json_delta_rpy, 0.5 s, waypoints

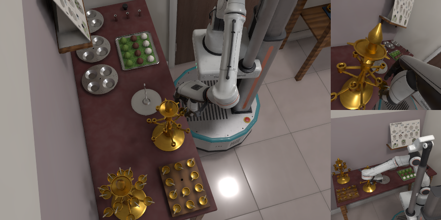R 295 434 152, 16 7 -98, 58 -82 4, 20, tips 21 37 177, 22 96 178, 9 62 103, -14 58 90, -31 57 82. Base. Camera 413 1077 1358, -3 -47 -88, -100 7 0

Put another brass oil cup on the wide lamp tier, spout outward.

{"arm": {"position": {"x": -50.0, "y": 44.1, "z": 14.1}, "rotation": {"roll": -0.5, "pitch": 1.2, "yaw": 4.0}, "thumb": {"thumb_x": 0.2, "thumb_y": 0.7, "thumb_z": 0.0}, "index": {"index_x": -0.2, "index_y": -0.8, "index_z": -0.1}, "middle": {"middle_x": -0.5, "middle_y": 0.2, "middle_z": 1.6}, "ring": {"ring_x": 0.0, "ring_y": -0.5, "ring_z": 3.6}, "little": {"little_x": 1.2, "little_y": -1.0, "little_z": 1.7}}}
